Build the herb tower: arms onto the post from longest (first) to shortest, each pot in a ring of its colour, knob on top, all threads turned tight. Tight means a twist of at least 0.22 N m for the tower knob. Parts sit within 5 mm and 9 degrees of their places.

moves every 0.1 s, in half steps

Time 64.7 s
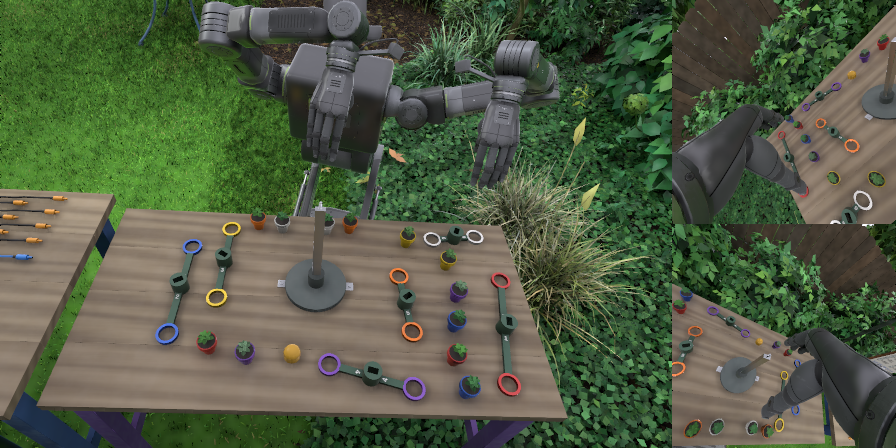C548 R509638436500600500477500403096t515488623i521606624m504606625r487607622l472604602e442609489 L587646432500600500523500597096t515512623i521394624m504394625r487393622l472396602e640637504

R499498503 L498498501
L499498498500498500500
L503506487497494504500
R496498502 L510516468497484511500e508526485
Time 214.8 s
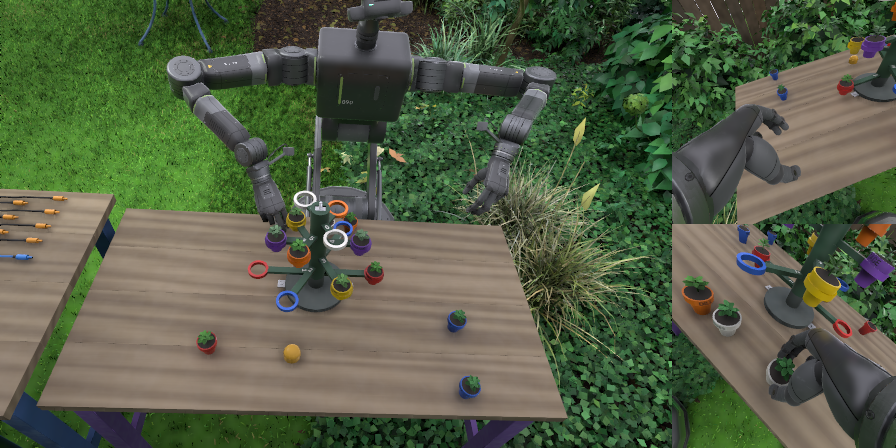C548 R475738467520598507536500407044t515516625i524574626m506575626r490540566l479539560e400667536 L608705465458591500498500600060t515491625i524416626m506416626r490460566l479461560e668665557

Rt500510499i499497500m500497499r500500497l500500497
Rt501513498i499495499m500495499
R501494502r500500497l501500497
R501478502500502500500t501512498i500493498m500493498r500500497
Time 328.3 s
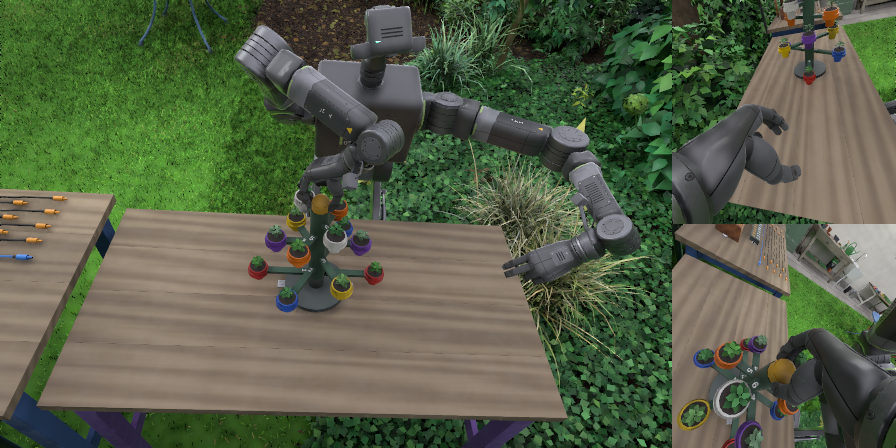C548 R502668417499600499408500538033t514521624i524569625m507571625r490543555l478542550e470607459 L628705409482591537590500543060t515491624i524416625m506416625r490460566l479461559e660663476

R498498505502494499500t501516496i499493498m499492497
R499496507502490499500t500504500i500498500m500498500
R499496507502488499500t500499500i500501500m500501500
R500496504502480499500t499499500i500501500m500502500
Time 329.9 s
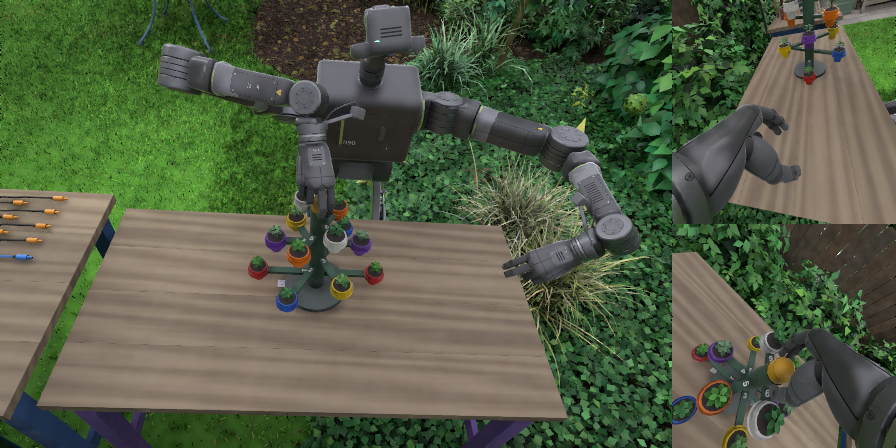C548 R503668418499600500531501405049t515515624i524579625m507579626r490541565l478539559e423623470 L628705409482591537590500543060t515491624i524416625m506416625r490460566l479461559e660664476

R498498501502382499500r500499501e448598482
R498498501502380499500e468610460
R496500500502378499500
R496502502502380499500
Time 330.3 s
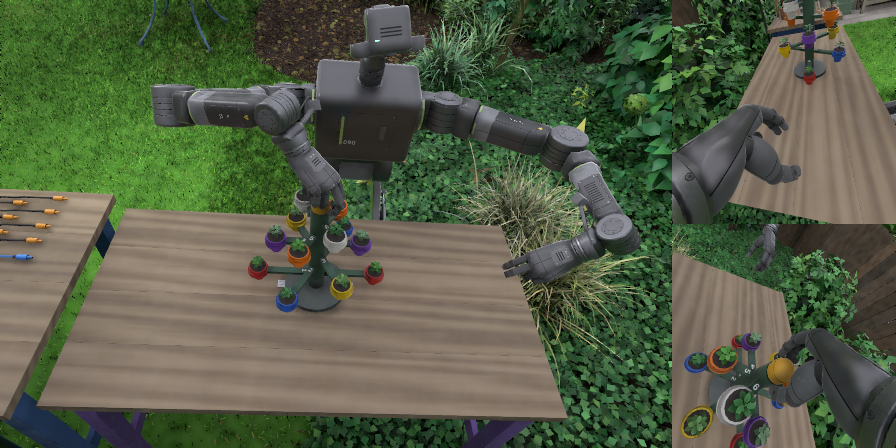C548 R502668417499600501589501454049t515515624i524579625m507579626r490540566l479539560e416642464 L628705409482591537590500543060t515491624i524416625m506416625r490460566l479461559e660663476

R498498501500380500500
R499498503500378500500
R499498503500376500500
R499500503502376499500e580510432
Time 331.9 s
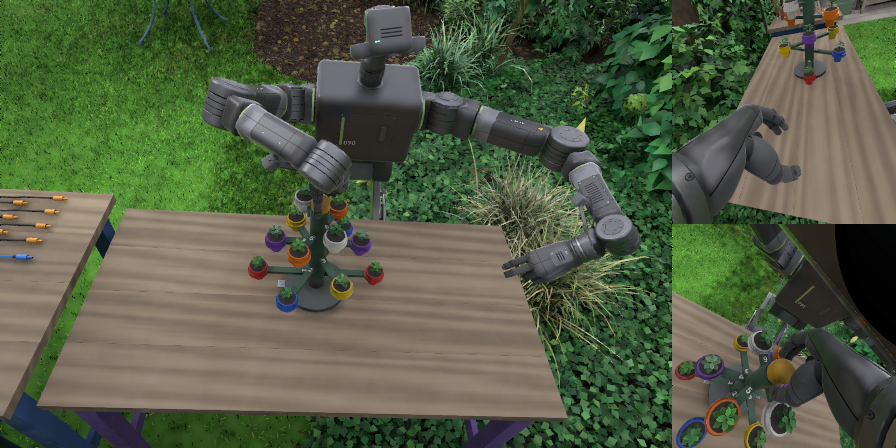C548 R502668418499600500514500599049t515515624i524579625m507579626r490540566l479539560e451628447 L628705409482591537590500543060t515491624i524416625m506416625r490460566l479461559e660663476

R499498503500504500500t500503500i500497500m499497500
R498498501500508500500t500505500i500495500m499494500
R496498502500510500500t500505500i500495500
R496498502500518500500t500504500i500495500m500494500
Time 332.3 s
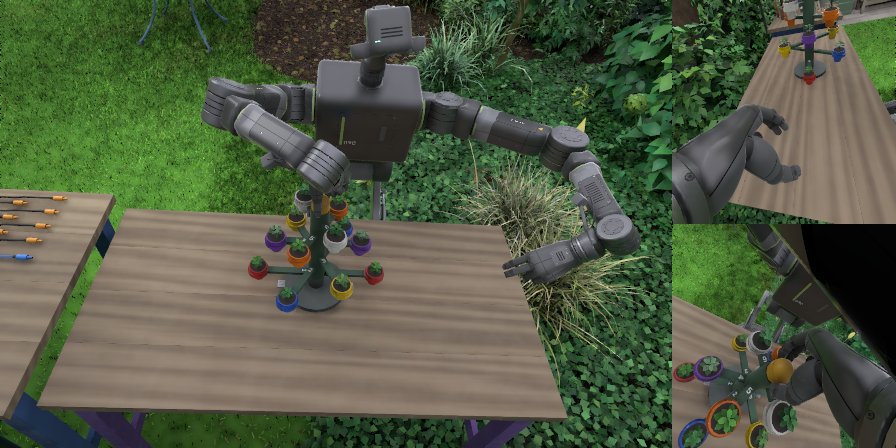C548 R503668417499600501519500598039t515519624i524574625m506573626r490540566l479539560e451628447 L628705409482591537590500543060t515491624i524416625m506416625r490460566l479461559e660663476

R497500504497552499500t500499500i500495500m500494500
R497500504497590499500i500495500m500494500
R496500505497616499500t501505500i500499500m500498499e403530534
R496498502499624498500t502515497i499495498m500494497r500500498l500500498e397550535
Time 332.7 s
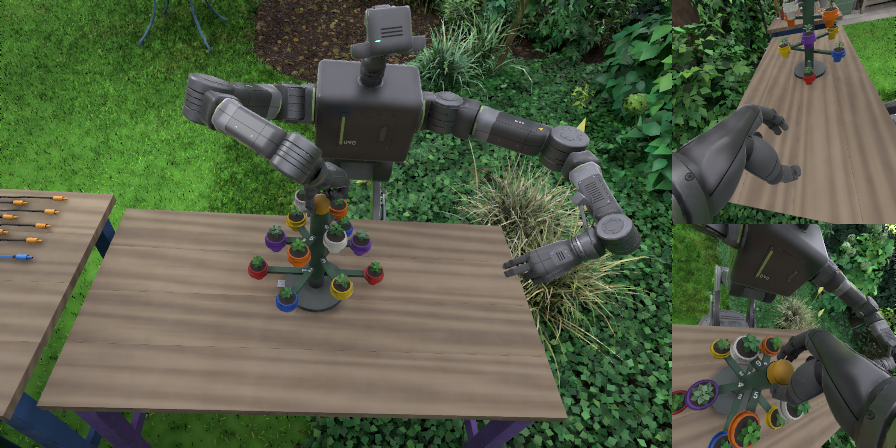C548 R503668418499600500569501572036t514519625i524570625m506571626r490540566l479539560e439629452 L628705410482591537590500543060t515491624i524416625m506416625r490460566l479461559e660663476

R497498499499624498500t502524494i499491497m500489495r500500497
R498498501499626498500t503526493i499489497m500486495l500500497
R499496503497626499500t502523494r500500497e429480581
R498496501497624499500m499485495r500500497l501500498
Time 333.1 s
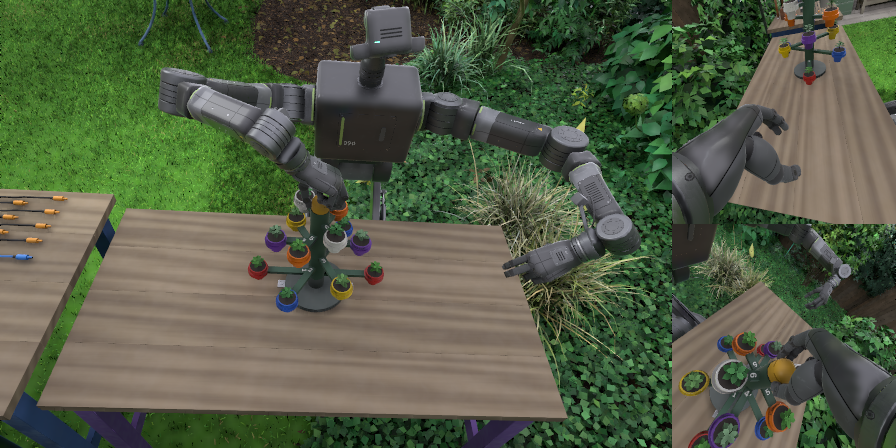C548 R503668418498600501600502498034t514522624i524569625m507571625r491540562l479539556e423632463 L628705409482591537590500543060t515491624i524416625m506416625r490460566l479461559e660664476

R496496502497620499500r500500497l501501498e469450579
R496498502497614499500t503523494r500500497l501501498
R496498502497612499500l500500498e513420570
R496498502497610499500r499501497l500500498
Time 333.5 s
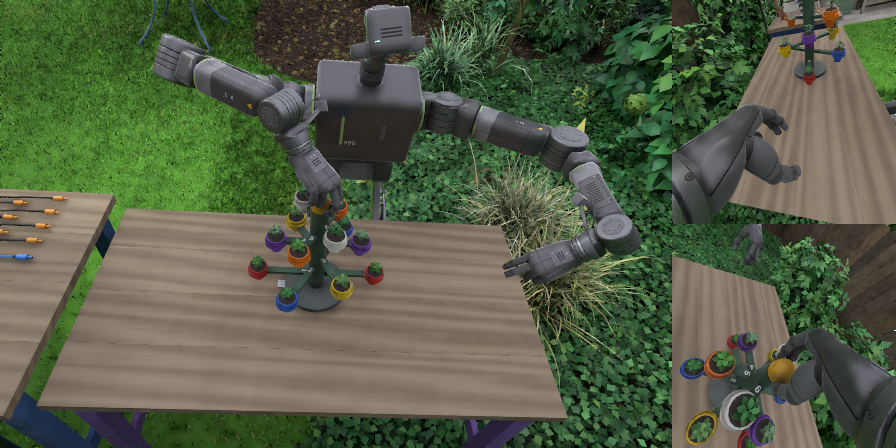C548 R503668418499600501572501430034t515522624i524570625m506571625r491540559l479540554e420621476 L628705409482591537590500543060t515491624i524416625m506416625r490460566l479461559e660664476

R495498503497608499500e553414547
R495498503498606501500l500501498e556438516
R495498503498606501500e557460484
R495498503498614501500i498488497r500501499l500501499e563480452
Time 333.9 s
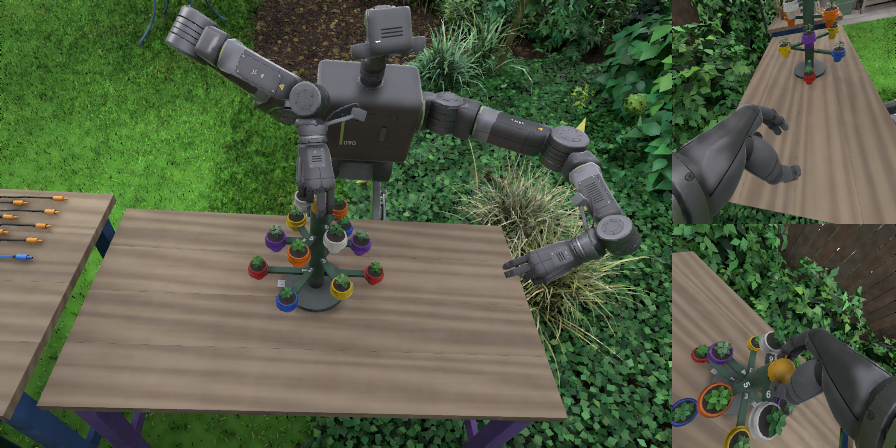C548 R503668417500600501510501401034t515522624i524570625m506571625r490541557l479541552e429609481 L628705409482591537590500543060t515491624i524416625m506416625r490460566l479461559e660664476

R496496505498620501500e573492431
R497496504498624501500e582504415
R497498504499624503500t500522494r500502499e594498425
R496498505499624503500
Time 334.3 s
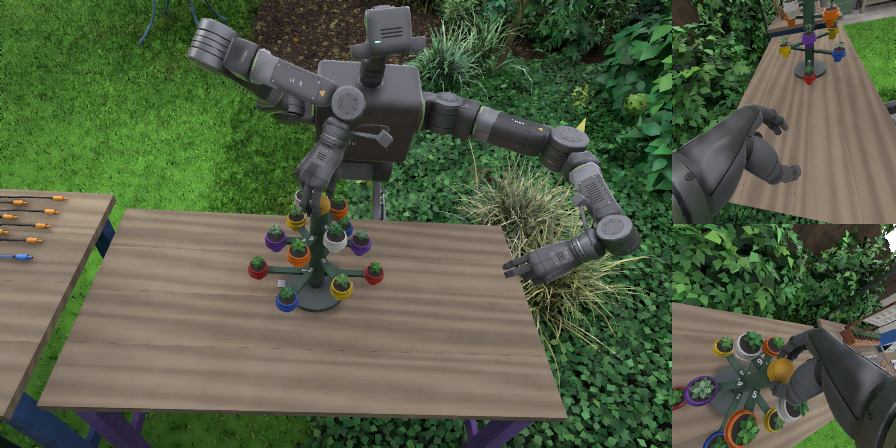C548 R503668417501600500435501424034t516522624i524570625m506571625r490543556l478542551e443608468 L628705409482591537590500543060t515491624i524416625m506416625r490460566l479461559e660663476

R496498505499624503500t499515497i499492499m500490497l500500499e614472473
R496498505499622503500t499516496i499492498m500489496
R496496505498624501500t499519495i498490498m500488496
R497498504500624500500t500522494i498489497m499486495e577508471
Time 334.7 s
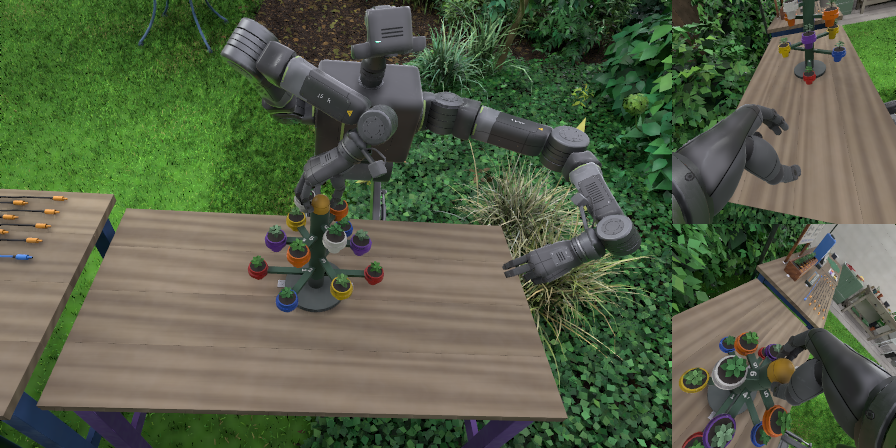C548 R502668417500600500400500495034t514521624i524569625m507571625r490543556l478542550e462605462 L628705409482591537590500543060t515491624i524416625m506416625r490460566l479461559e660663476

R498498505500614500500t502524494
R499496507500572500500
R499496507500532500500t506524494m499485495
hold
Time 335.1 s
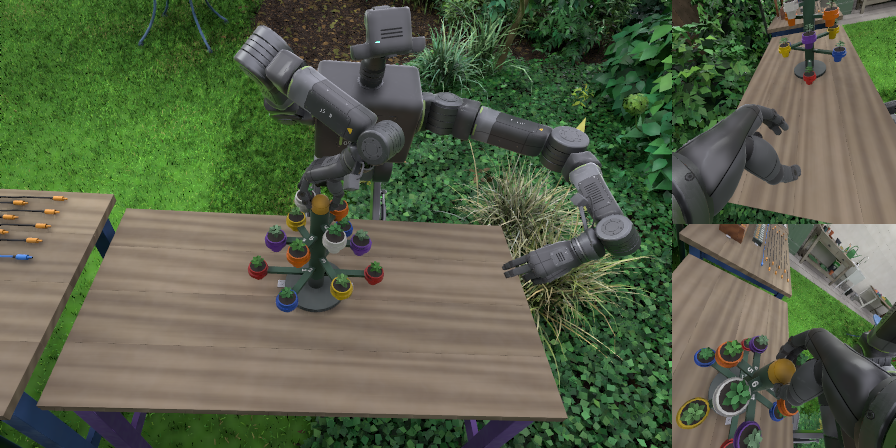C548 R502668417499600500407499536033t510522624i525568625m506571625r490543556l478542550e470607459 L628705409482591537590500543060t515491624i524416625m506416625r490460566l479461559e660663476

Rt509524494
hold
R499498507500506500500
R499498507500512500500
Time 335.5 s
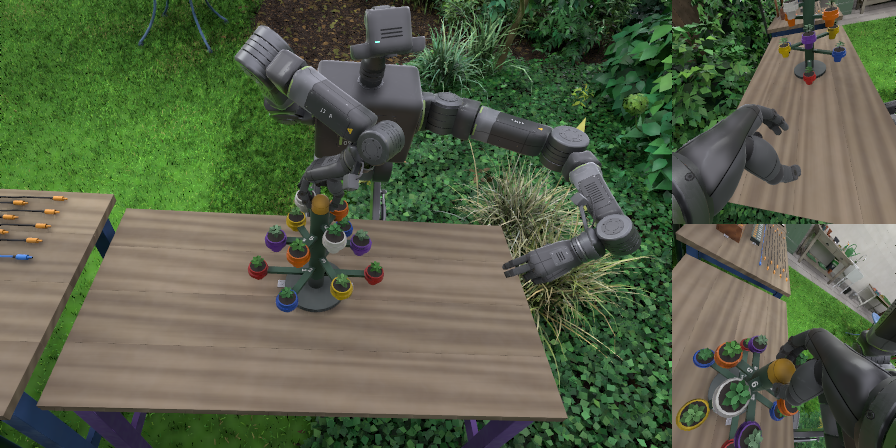C548 R502668417499600500408499538033t511521624i525568625m506571625r490543556l478542550e470607459 L628705409482591537590500543060t515491624i524416625m506416625r490460566l479461559e660663476

R498498505502518499500t509524494
R498496505501520497500
R498496505501520497500
R498498505500520500500
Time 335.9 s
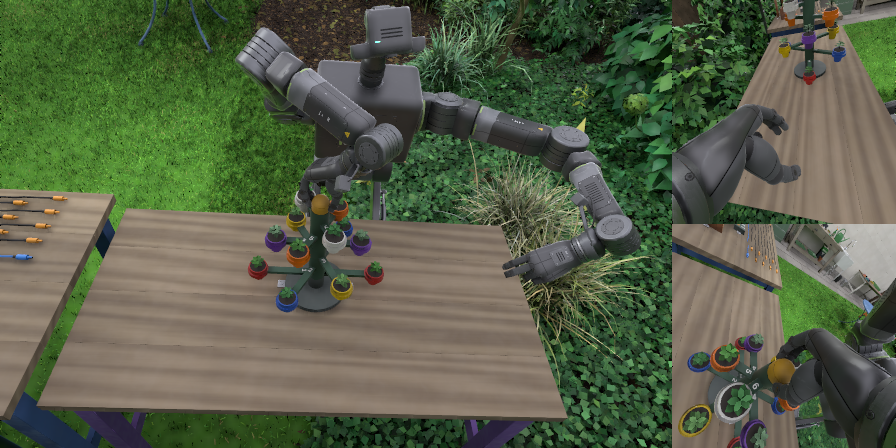C548 R502668417500600500412500548033t512521624i525568625m506571625r490543556l478542550e471607458 L628705409482591537590500543060t515491624i524416625m506416625r490460566l479461559e660663476

R500498504500516500500t510524493i497490497m499486495
R500496504500510500500
hold
R497498504500500500500
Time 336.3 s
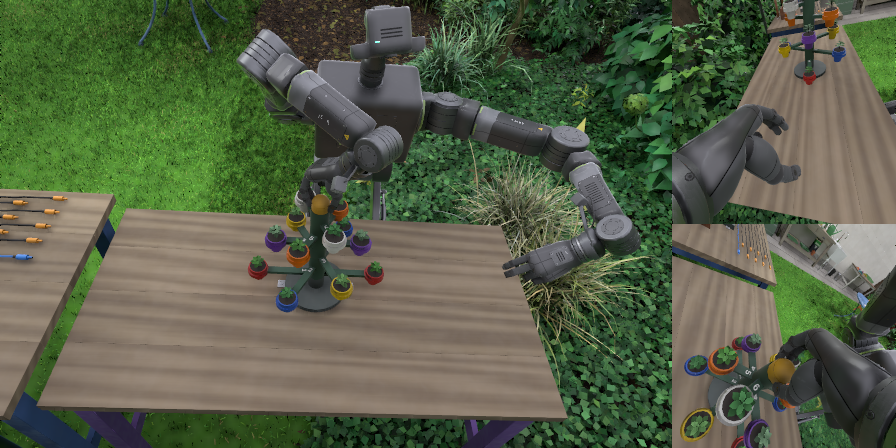C548 R502668417499600500416499554033t512522624i525569625m506571625r490543556l478542550e471608458 L628705409482591537590500543060t515491624i524416625m506416625r490460566l479461559e660663476

hold
Rt511524494i497489497
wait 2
Rt510520496i497491498m500489497
R499500503t504508499i499497499m500496499
Rt500499500i500501500m500501500
Rt500499500i500501500
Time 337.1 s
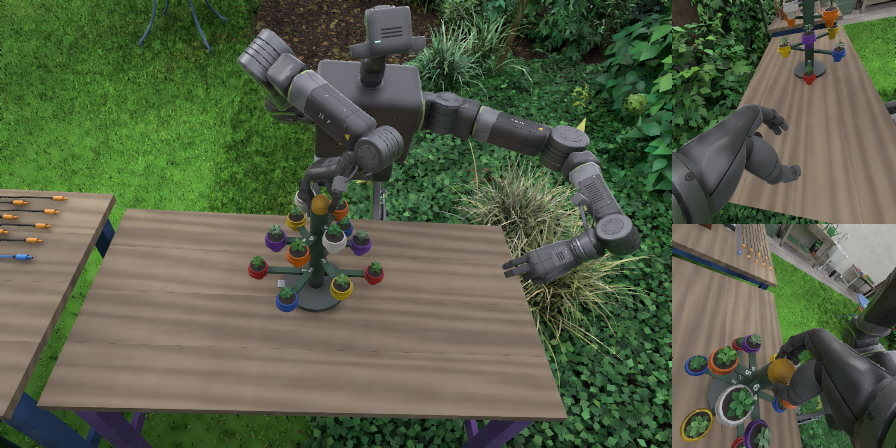C548 R502668417498600500415499553035t511520624i525570625m506572626r490543556l478542550e471608458 L628705409482591537590500543060t515491624i524416625m506416625r490460566l479461559e660663476

Rt501498500i500501500m500501500
Rt501498500i500502500m500502500
Rt501496500i500505500m500505500r500499501l500500501
Rt502491500i499512500m500510500r500498504l501497503
R496498502l500499504
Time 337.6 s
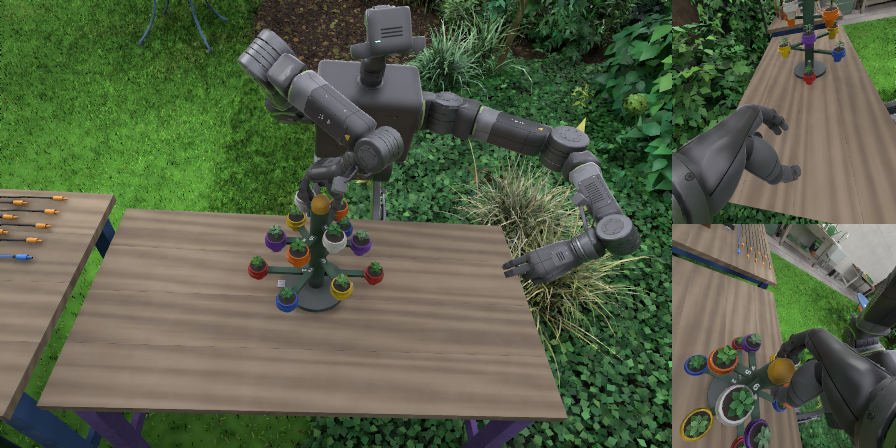C548 R503668417499600500415499553048t513515624i525577625m506578626r490542557l478541552e471608458 L628705409482591537590500543060t515491624i524416625m506416625r490460566l479461559e660663476

Rt502495500r500498506l501498504
R496498500t501499500i499502500r500500504l501500505
Rr500500504
R496500502r500500502l500500503
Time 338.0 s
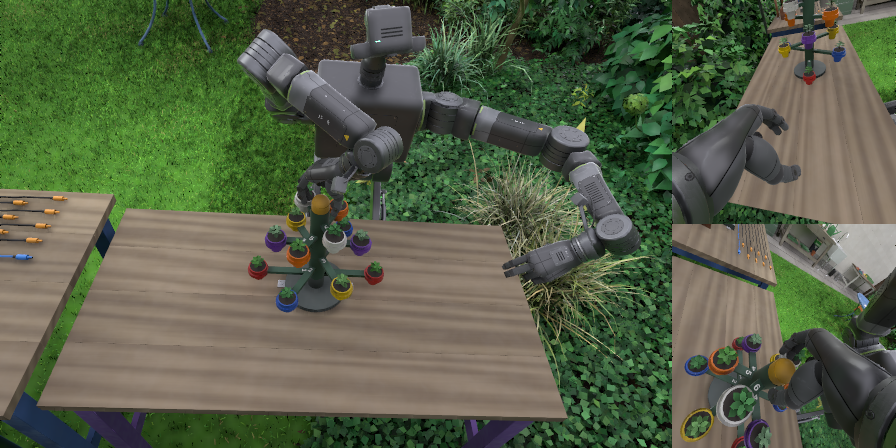C548 R502668417499600500415499553058t514510624i524583625m506583626r490541563l479539558e471608458 L628705409482591537590500543060t515491624i524416625m506416625r490460566l479461559e660663476

Rr500500502
Rr500500502
R499488503e511492508
R499472503r500499501e522480520
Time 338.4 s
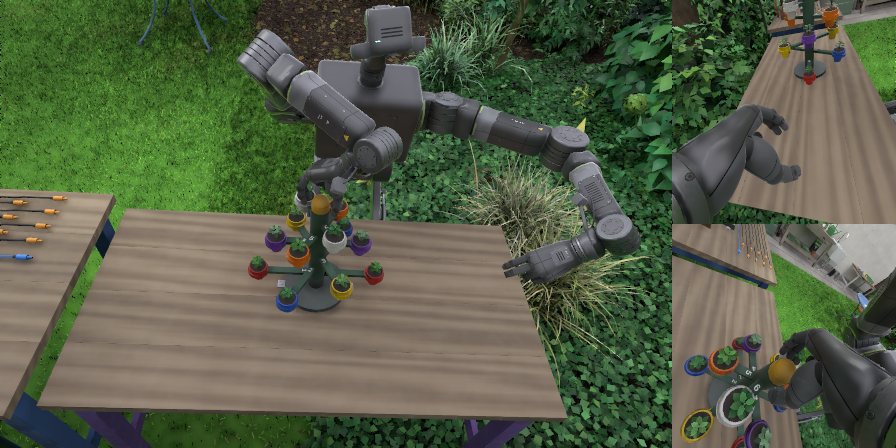C548 R502668417499600500415499553058t515510624i524583625m506583626r490541566l478539559e472608458 L628705409482591537590500543060t515491624i524416625m506416625r490460566l479461559e660663476

R499450503e539466536
R496436502e556458552
R496434502e567460556
R497448504e558472547
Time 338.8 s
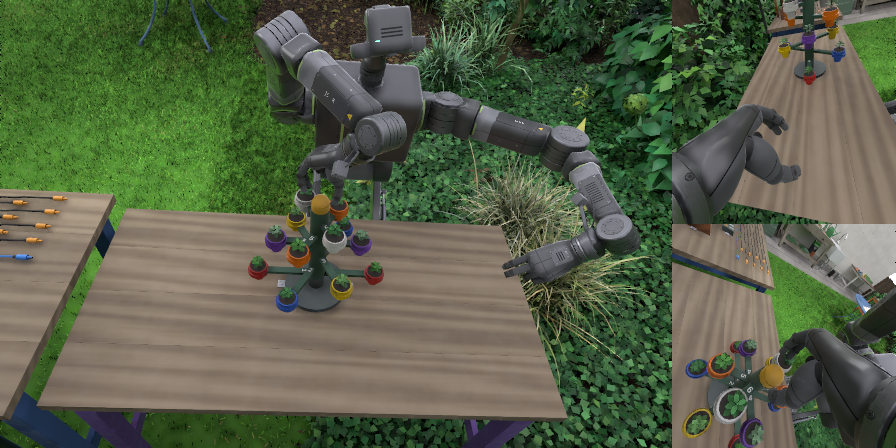C548 R502658417499600500415499553058t515510624i524583625m506583626r490540566l478539559e481601467 L628705409482591537590500543060t515491624i524416625m506416625r490460566l479461559e660663476

R497466504e540484529
R496484502
R496494502
hold
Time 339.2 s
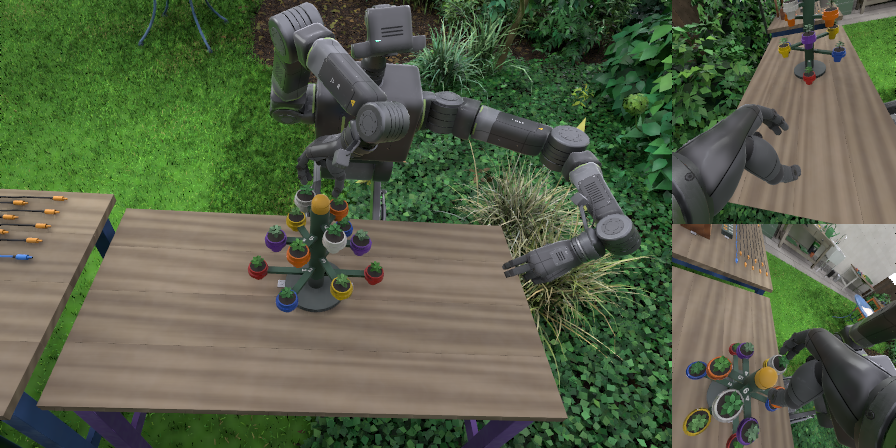C548 R502654417499600500415499553058t515510624i524583625m506583626r490540566l478539559e485598471 L628705409482591537590500543060t515491624i524416625m506416625r490460566l479461559e660663476

hold
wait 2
R481496507
R460496514e460494505
R433496523e426492509
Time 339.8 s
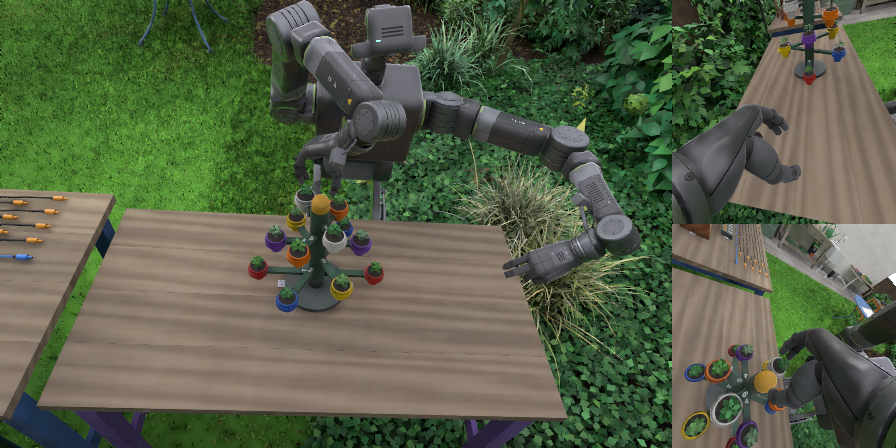C548 R499653418499600500415499553058t515510624i524583625m506583626r490540566l478539559e482598471 L628705409482591537590500543060t515491624i524416625m506416625r490460566l479461559e660663476

R415496531e405494513
R402496537e398494525
R397496540e399496532
R400496538
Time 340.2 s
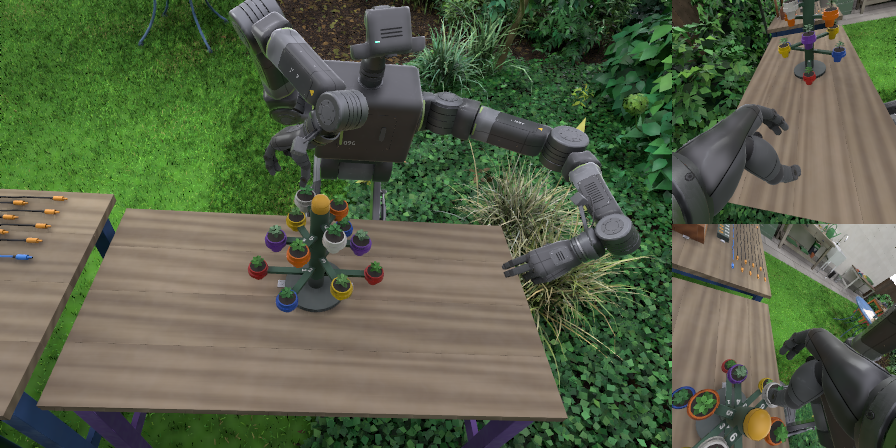C548 R482653424499600500415500553058t515510624i524583625m506583626r490540566l478539559e463596476 L628705409482591537590500543060t515491624i524416625m506416625r490460566l479461559e660664476

R409496533
R431498524
R453498518
R474498511
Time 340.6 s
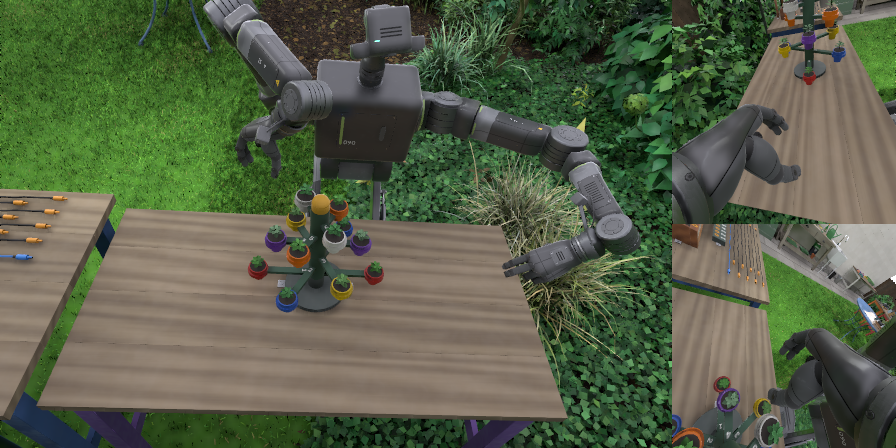C548 R468653429499600500415500553058t515510624i524583625m506583626r490540566l478539559e451596482 L628705409482591537590500543060t515491624i524416625m506416625r490460566l479461559e660664476

hold
hold
hold
hold
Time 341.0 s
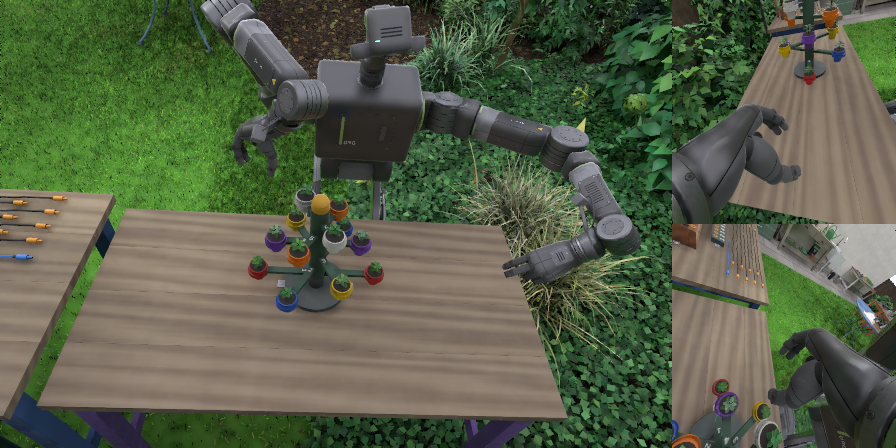C548 R467653429499600500415499553058t515510624i524583625m506583626r490540566l478539559e450596482 L628705409482591537590500543060t515491624i524416625m506416625r490460566l479461559e660664476

hold
hold
hold
hold
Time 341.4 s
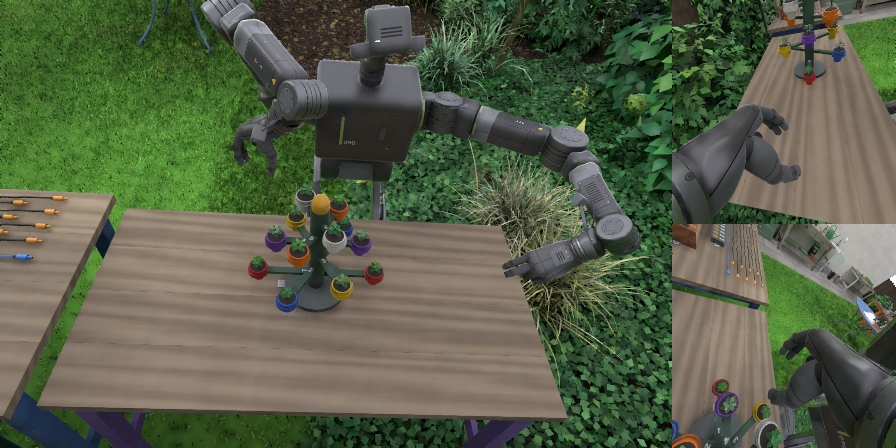C548 R467653429499600500415499553058t515510624i524583625m506583626r490540566l478539559e450596482 L628705409482591537590500543060t515491624i524416625m506416625r490460566l479461559e660663476

done
